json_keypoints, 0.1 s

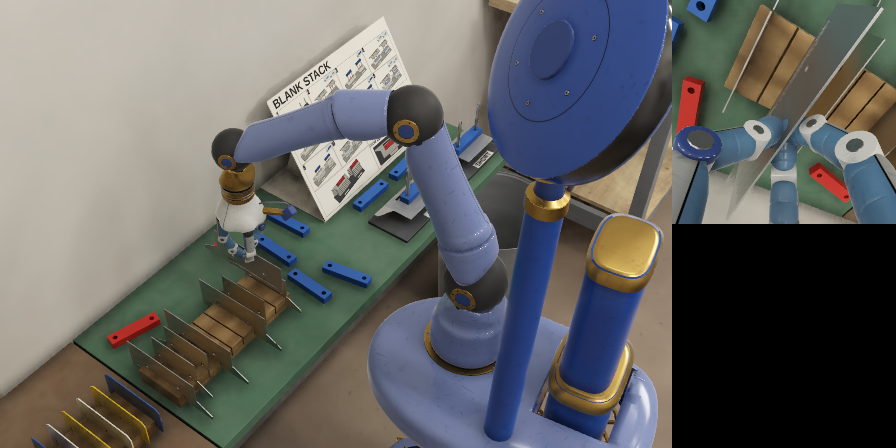R 487 81 162, -1 0 -100, 17 99 0, 0, tips 0 -8 145, 4 3 146, -5 3 146. Base. Camera -226 1026 1379, 34 -63 -70, -88 -47 -1
{"arm": {"points": [488.1, 80.5, 282.2, 485.6, 71.2, 162.2, 488.9, 90.9, 162.2], "thumb": [0.0, -8.2, 145.0], "index": [4.4, 2.9, 145.9], "middle": [-5.4, 3.0, 145.5]}, "base": [0.0, 0.0, 0.000]}

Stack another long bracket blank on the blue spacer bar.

{"arm": {"points": [491.6, 76.0, 290.8, 481.4, 52.8, 170.1, 493.5, 108.6, 171.9], "thumb": [0.0, 17.3, 127.5], "index": [-27.7, -16.6, 113.9], "middle": [26.6, -15.4, 114.6]}, "base": [0.0, 0.1, 0.000]}
